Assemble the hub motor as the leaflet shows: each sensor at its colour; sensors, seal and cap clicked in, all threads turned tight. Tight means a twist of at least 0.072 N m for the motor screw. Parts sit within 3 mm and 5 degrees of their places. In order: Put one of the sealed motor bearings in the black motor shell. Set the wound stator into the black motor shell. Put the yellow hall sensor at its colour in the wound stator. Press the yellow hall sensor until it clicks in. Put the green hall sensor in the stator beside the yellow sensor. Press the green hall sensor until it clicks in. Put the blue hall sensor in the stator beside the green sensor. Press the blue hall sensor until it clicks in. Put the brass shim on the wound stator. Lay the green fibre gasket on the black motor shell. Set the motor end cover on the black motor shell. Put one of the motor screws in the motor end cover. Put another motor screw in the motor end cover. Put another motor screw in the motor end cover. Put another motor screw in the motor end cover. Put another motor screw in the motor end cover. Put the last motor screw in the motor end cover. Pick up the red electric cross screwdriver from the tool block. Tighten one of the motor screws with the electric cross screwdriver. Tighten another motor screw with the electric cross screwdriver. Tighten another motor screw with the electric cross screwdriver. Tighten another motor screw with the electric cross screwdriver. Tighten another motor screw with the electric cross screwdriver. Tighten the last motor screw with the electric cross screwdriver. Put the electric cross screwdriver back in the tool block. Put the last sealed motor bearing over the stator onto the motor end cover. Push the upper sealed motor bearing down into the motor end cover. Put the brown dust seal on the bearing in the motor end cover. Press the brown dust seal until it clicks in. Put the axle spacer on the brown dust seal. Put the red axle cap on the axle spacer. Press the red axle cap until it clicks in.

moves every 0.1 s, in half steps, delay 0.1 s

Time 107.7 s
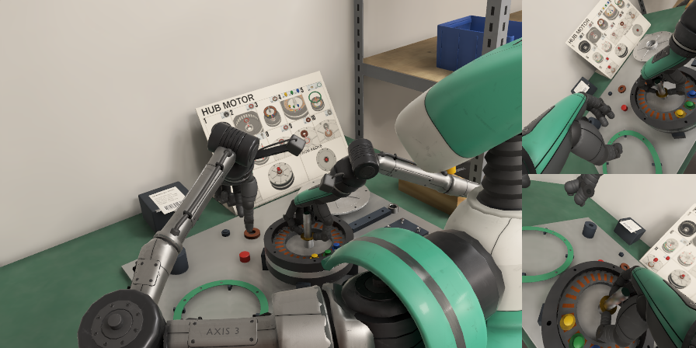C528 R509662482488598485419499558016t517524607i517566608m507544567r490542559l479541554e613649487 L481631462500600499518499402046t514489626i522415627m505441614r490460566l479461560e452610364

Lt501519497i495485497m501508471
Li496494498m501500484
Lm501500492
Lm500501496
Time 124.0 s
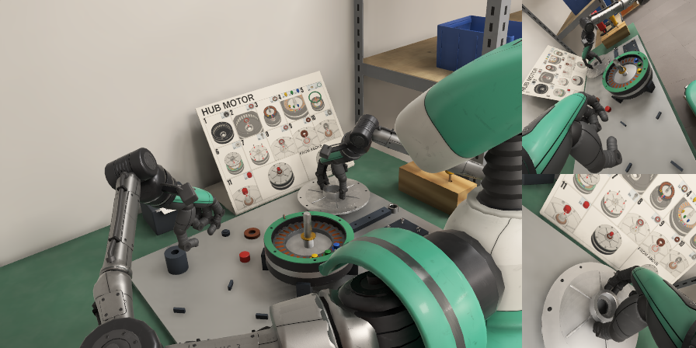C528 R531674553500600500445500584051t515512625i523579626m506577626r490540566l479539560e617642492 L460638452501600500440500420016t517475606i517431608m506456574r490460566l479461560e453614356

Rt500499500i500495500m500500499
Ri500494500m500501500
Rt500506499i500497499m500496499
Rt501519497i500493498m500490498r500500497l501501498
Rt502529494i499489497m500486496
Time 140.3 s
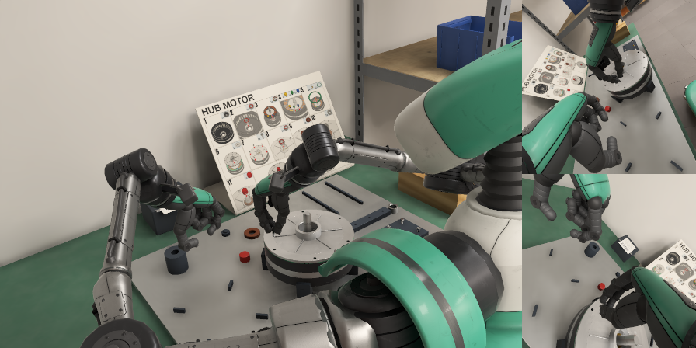C528 R492648469498600503422496562001t515538624i524554625m506553625r490541563l479540557e586630489 L460638452501600500440500420016t517475606i517431608m506456574r490460566l479461560e453614356

R501516498
R502506501
R502504501
hold
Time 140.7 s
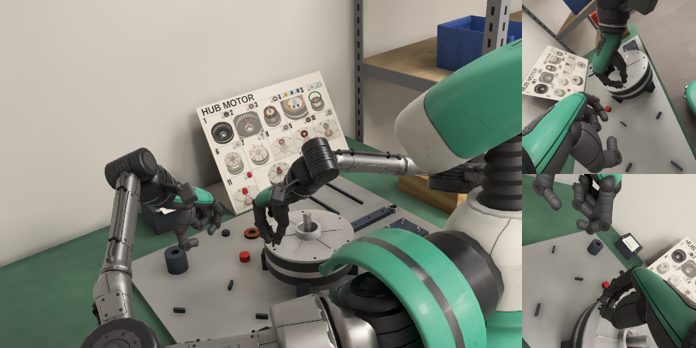C528 R492651469497600502422496562001t515538624i524554625m506553625r490541563l479540557e586631489 L460638452501600500440500420016t517475606i517431608m506456574r490460566l479461560e453614356

hold
hold
R500502500
R502504501498502499500
R502504501
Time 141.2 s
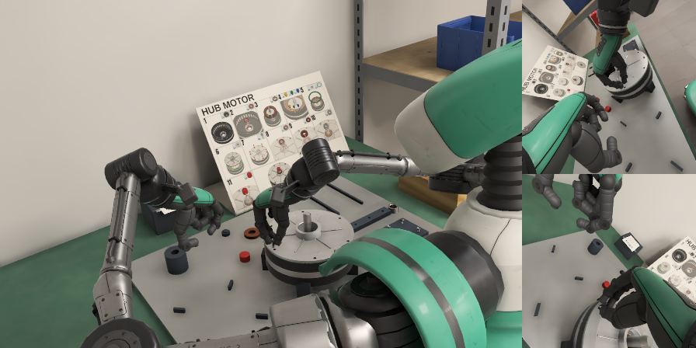C528 R492651470497600502422497562001t515538624i524554625m506553625r490541563l479540557e587632489 L460638452501600500440500420016t517475606i517431608m506456574r490460566l479461560e453614356

R501504498500500500500
R501504498
R500504500
R500506500
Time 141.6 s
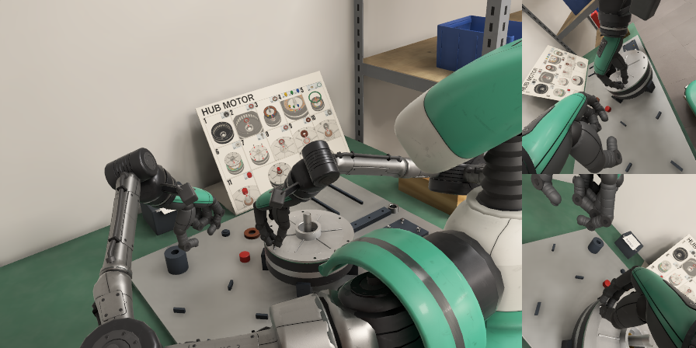C528 R492652469497600502422497562001t515538624i524554625m506553625r490541563l479540557e587632489 L460638452501600500440500420016t517475606i517431608m506456574r490460566l479461560e453614356

R500506500
hold
hold
hold
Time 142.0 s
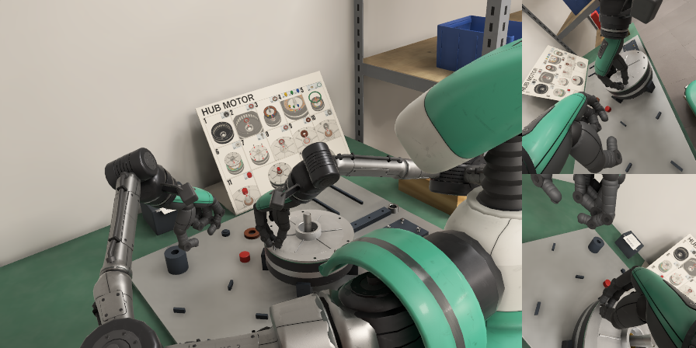C528 R492653470497600502422497562001t515538624i524554625m506553625r490541563l479540557e587632489 L460638452501600500440500420016t517475606i517431608m506456574r490460566l479461560e453614356

R500496500
R501490498
R501488498
R500492500
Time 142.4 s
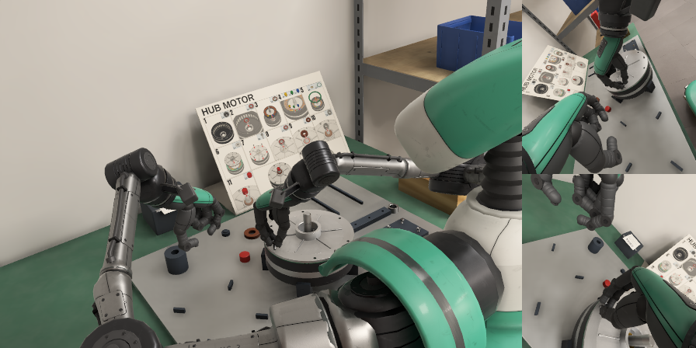C528 R493652469497600502422497562001t515538624i524554625m506553625r490541563l479540557e587632489 L460638452501600500440500420016t517475606i517431608m506456574r490460566l479461560e453614356

R500496500
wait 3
R500500500
R500502500
R500504500
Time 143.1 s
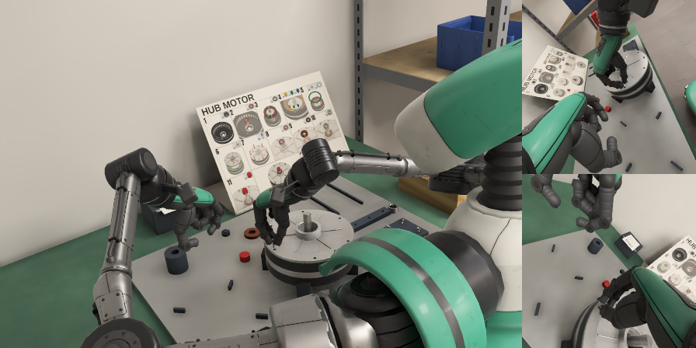C528 R492652469497600502422497562001t515538624i524554625m506553625r490541563l479540557e587632489 L460638452501600500440500420016t517475606i517431608m506456574r490460566l479461560e453614356

R500506500
R500506500
R500506500502500501500
R502506501
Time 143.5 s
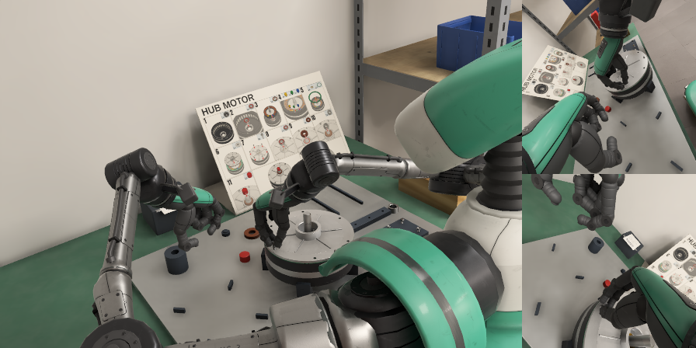C528 R492653469497600502422496562001t515538624i524554625m506553625r490541563l479540557e587632489 L460638452501600500440500420016t517475606i517431608m506456574r490460566l479461560e453614356

hold
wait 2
R500502497
R500504497498500499500
R500506500
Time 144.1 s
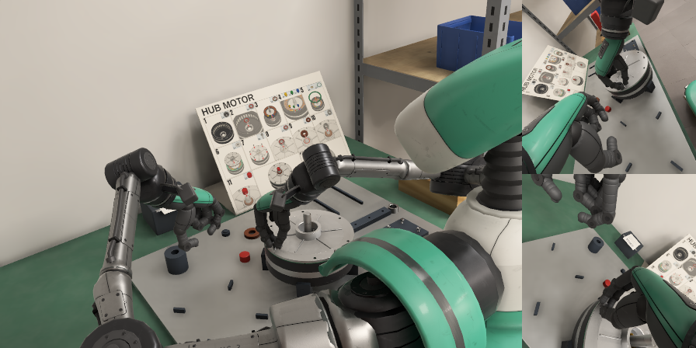C528 R492654469497600502422496562001t515538624i524554625m506553625r490541563l479540557e587633489 L460638452501600500440500420016t517475606i517431608m506456574r490460566l479461560e453614356

R500506500
R500504500
R500502500
hold
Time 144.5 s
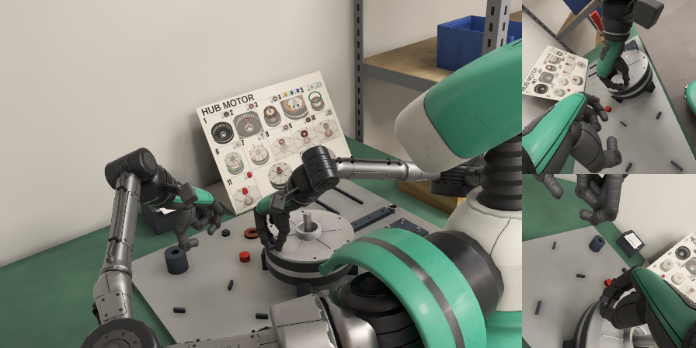C528 R492655469497600502422497562001t515538624i524554625m506553625r490541563l479540557e587633489 L460638452501600500440500420016t517475606i517431608m506456574r490460566l479461560e453614356

hold
hold
Rt500501500i500499500
R501498498t499500500i500499500m500499500
R501496498t500499500i500501500m500501500
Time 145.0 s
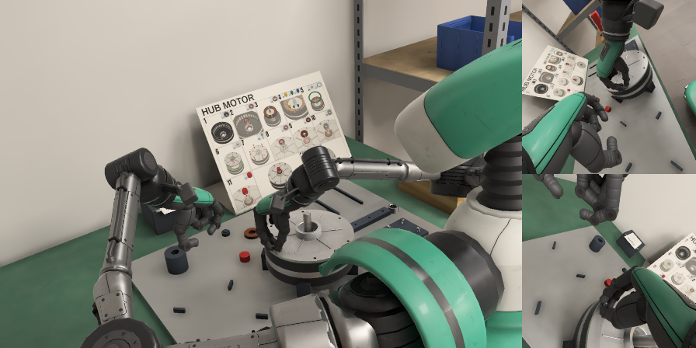C528 R492655469498600502422497562001t515537625i524554625m506553626r490541563l479540557e587633489 L460638452501600500440500420016t517475606i517431608m506456574r490460566l479461560e453614356

Rt500498500i500502500m500502500
Rt500498500i500503500m500503500
Rt500497500i500503500m500504500
Rt500493500i500508500m500509500r500500501l500500501
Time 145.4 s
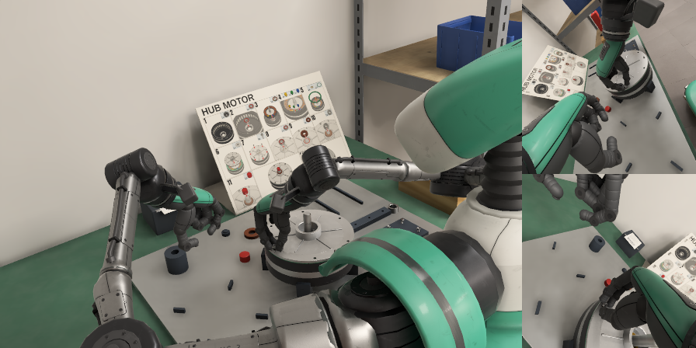C528 R492655469497600502422497562006t515535625i524556625m506556626r490541563l479540557e587633489 L460638452501600500440500420016t517475606i517431608m506456574r490460566l479461560e453614356

Rt500495500r500500502
Rm500505500l500500502
Rr500500502l500499501
R500496500r500499501l500499501
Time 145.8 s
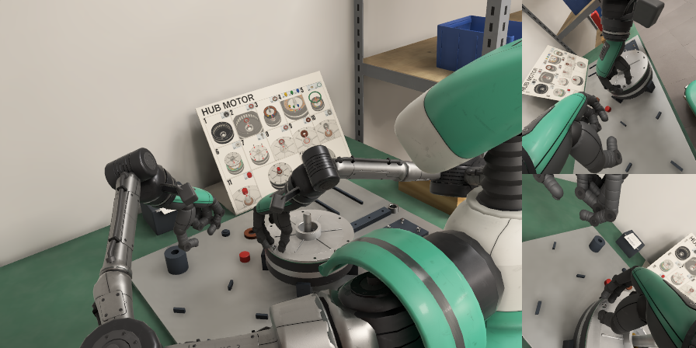C528 R492655469497600502422497562019t515530625i524564625m506564626r490541565l479540559e587633489 L460638452501600500440500420016t517475606i517431608m506456574r490460566l479461560e453614356

R500480500
R504462501
R521446507501496498500
R541440516501492498500
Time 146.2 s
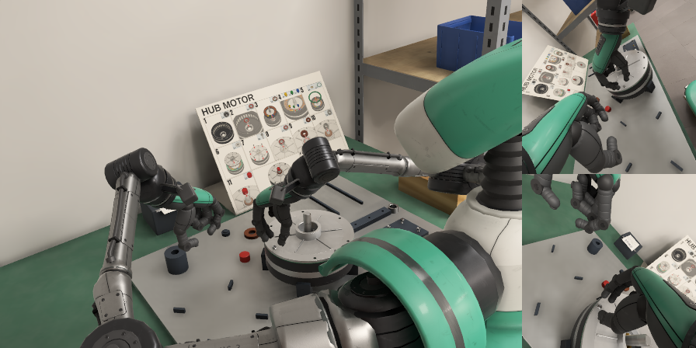C528 R494648470498600502421497561019t515530625i524564625m506564626r490540566l479539559e587631490 L460638452501600500440501420016t517475606i517431608m506456574r490460566l479461560e453614356

R570446529500488500500e561482530
R592462536500484500500
R605482539500480500500
R609498540500478500500
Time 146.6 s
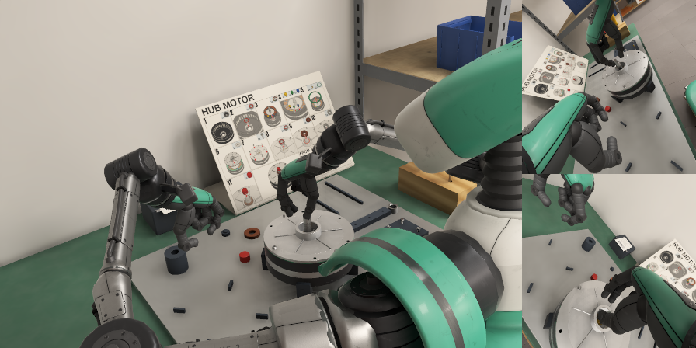C528 R512639477497600502415496552019t515530625i524564625m506564626r490540566l479539559e604629496 L460638452501600500440501420016t517475606i517431608m506456574r490460566l479461560e453614356

R609512540498476499500
R606524541498474499500
R603536538498474499500
R600548538501476498500
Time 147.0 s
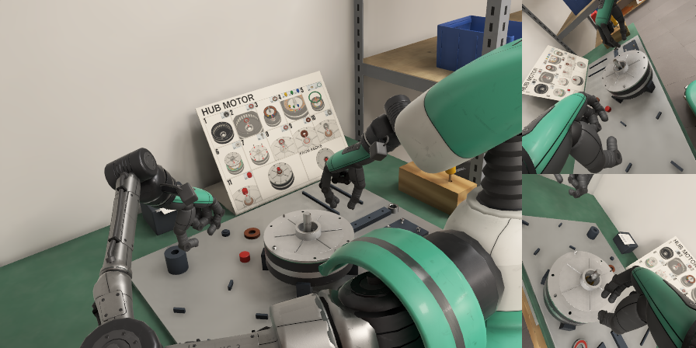C528 R537645487496600502406496534019t515530625i524564625m506564626r490540566l479539559e635632494 L460638452501600500440501420016t517475606i517431608m506456574r490460566l479461560e453614356

R593560535501478498500
R583570532498480499500
R567580526498482499500
R552586519500486500500
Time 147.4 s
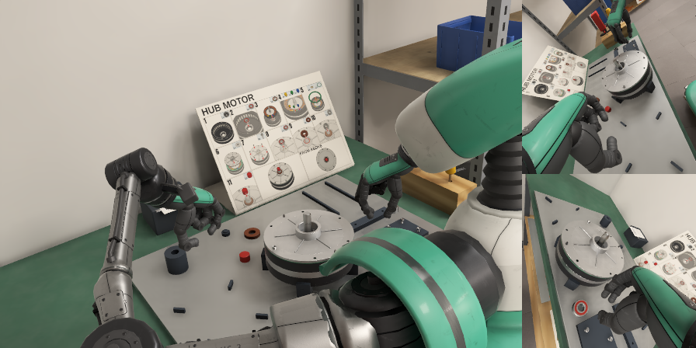C528 R552658492496600501402496521019t515530625i524564625m506564626r490540566l479539559e661626483 L460638452501600500440501420016t517475606i517431608m506456574r490460566l479461560e453614356

R534580512
R518568507
R505548504
R502528501
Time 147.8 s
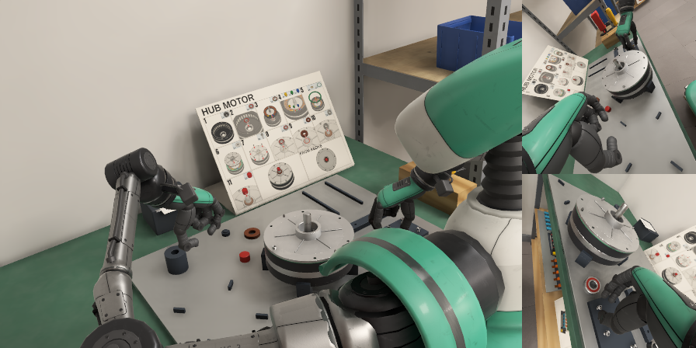C528 R557674494496600501402496518019t515530625i524564625m506564626r490540566l479539559e666624479 L460638452501600500440500420016t517475606i517431608m506456574r490460566l479461560e453614356

R500512500
R498506499
R498504499
hold
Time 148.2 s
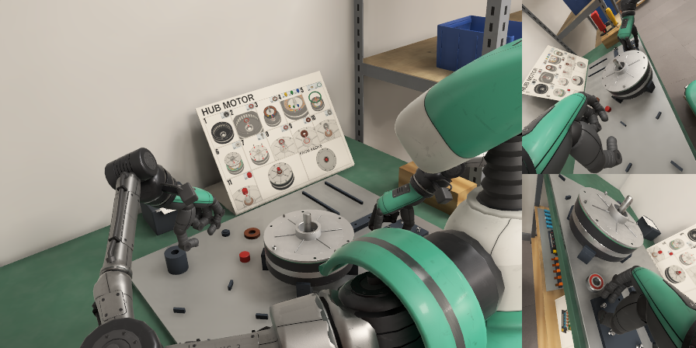C528 R557675494496600501402496518019t515530625i524564625m506564626r490540566l479539559e666624479 L460638452501600500440500420016t517475606i517431608m506456574r490460566l479461560e453614356

hold
R500500500
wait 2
R500502500t500506500i500495500m500494500
R500504500498500499500
Rt500506500i500494500m500494500
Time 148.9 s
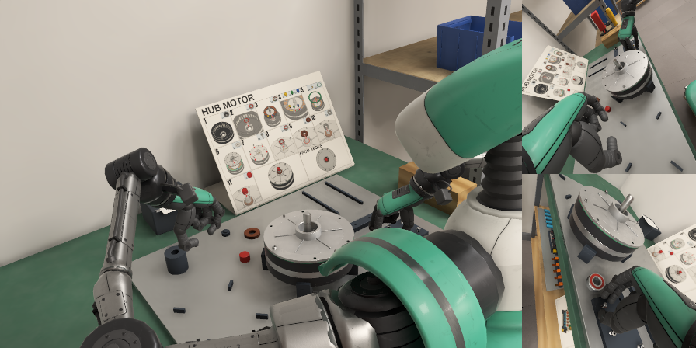C528 R557676494497600501402497519010t515534625i524560626m506559626r490540566l479539559e666625479 L460638452501600500440500420016t517475606i517431608m506456574r490460566l479461560e453614356

Rt500506500i500494500m500494500
Rt500505500i500494500m500494500
Rt500506500i500494500m500494500
R500502500t500503499i499498499m500499499
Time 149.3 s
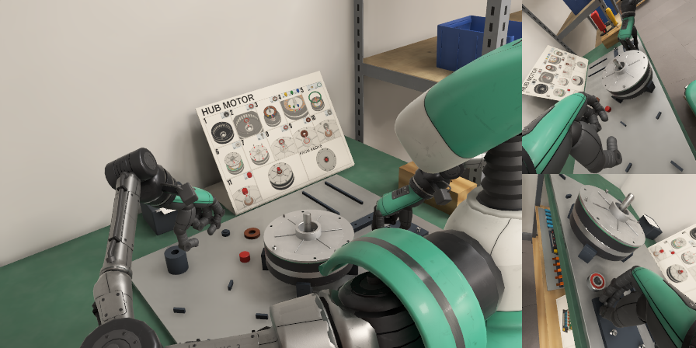C528 R557676494497600501402497519001t515538625i525555626m507553626r490540566l479539559e666625479 L460638452501600500440500420016t517475606i517431608m506456574r490460566l479461560e453614356

Rt500504498r500501499l500500499
R500504500m500500499r500501498l500500498
R500504500
Rt500503499r500500498
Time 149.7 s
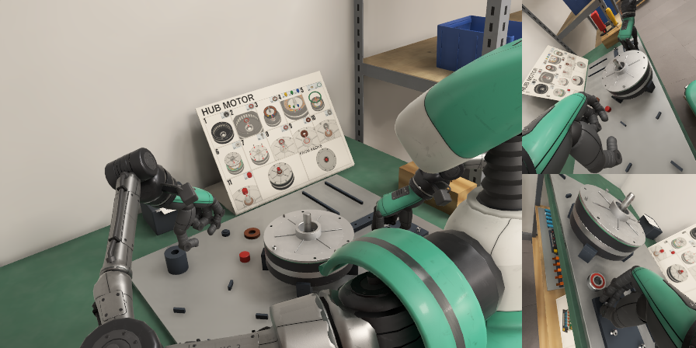C528 R557677494497600501402497519001t515539624i524555625m507554625r490541564l479539558e666625479 L460638452501600500440500420016t517475606i517431608m506456574r490460566l479461560e453614356

hold
hold
R500482500
R498460499500502500500
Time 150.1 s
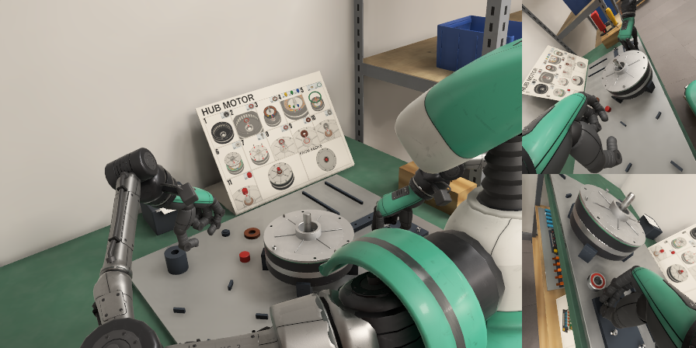C528 R557675494497600500402497519001t515539624i524555625m507554625r491541563l479539557e666625479 L460638452501600500440500420016t517475606i517431608m506456574r490460566l479461560e453614356

R492430494500510500500e495484509
R481410485500520500500
R463406470500532500500
R443416456500542500500
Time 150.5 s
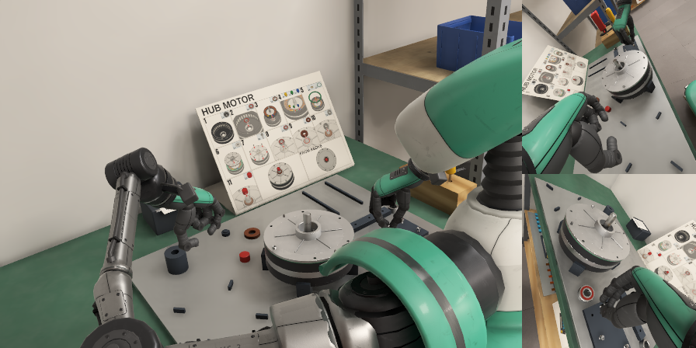C528 R552658491497600501405497532001t515539624i524555625m507554626r491541563l479539557e661625483 L460637452501600500440500420016t517475606i517431608m506456574r490460566l479461560e453614356

R426432445500548500500
R416448436500552500500
R408464430500554500500e304524546
R405476427500550500500e310480530
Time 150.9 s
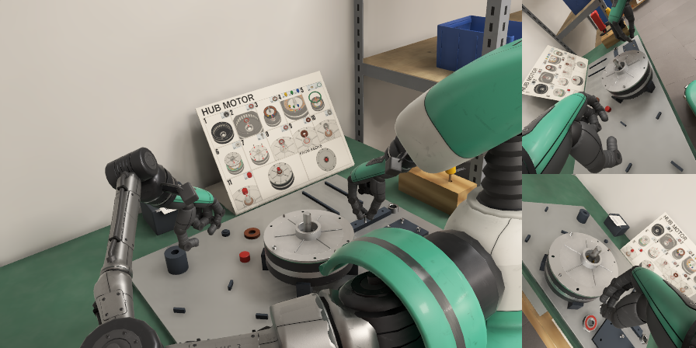C528 R535647478497600501424497564001t515539624i524555625m507554626r491541563l479539557e627635494 L460638452501600500440500420016t517475606i517431608m506456574r490460566l479461560e453614356

R408490427503544500500e328448514
R414502432503538500500e354434499
R426512442500524500500t501502500m499498499l500501499e392440489
R443518456499512502500e429450486
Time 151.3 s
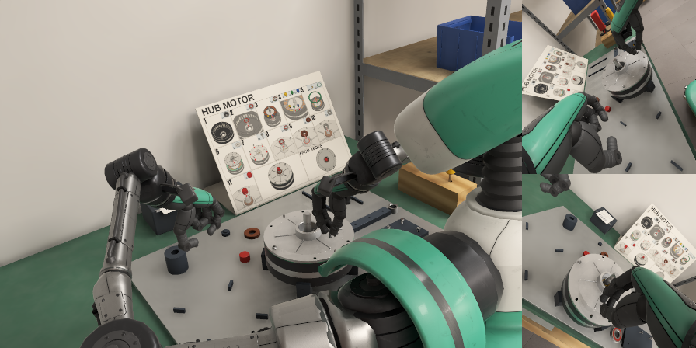C528 R517647464499600503443496582001t515539624i524555625m506554625r491541563l478539557e595623495 L460638452501600500440500420016t517475606i517431608m506456574r490460566l479461560e453614356

R466520472e464468491
R485518487e487482497
R495512496t500503499e499488502
R500506500e503486503
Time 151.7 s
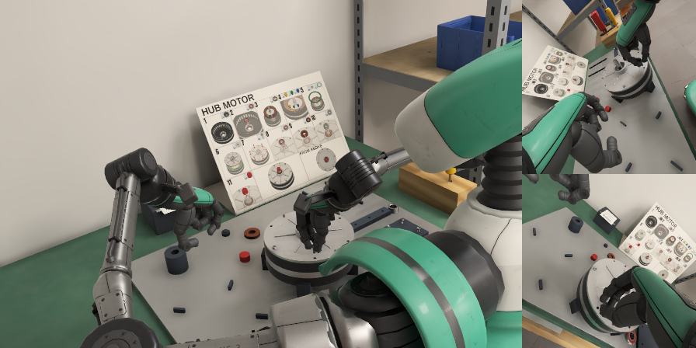C528 R512650460498600503445496583001t515539625i524555625m506553625r491541563l478540556e590617494 L460638452501600500440500420016t517475606i517431608m506456574r490460566l479461560e453614356

Re503486503
R500500500e503484503
hold
hold
